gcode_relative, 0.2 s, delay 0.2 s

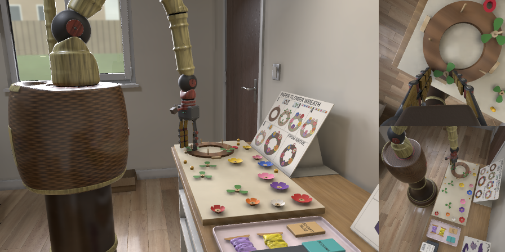R 487 56 51, 0 0 -100, 32 -95 0, 60. Base. Camera -34 -1180 445, 38 90 -22, 92 -39 -2

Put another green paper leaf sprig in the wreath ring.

G91 G1 X0.0 Y-1.3 Z11.7 A0.0 B-0.2 C-0.2 S60.2
